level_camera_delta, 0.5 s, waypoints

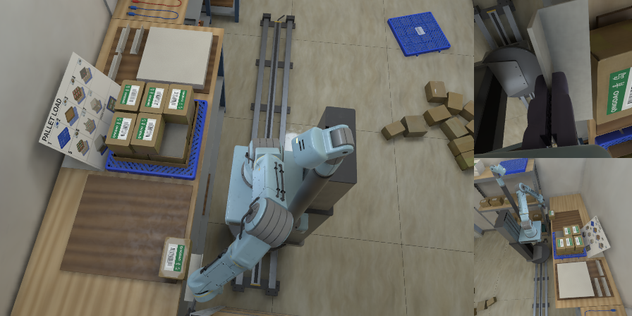R -131 1265 51, -20 98 2, -97 -20 10, 2. Base. Camera 1391, 0 92 39, 100 0 0

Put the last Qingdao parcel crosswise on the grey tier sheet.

R492580501497500477499 B500501500
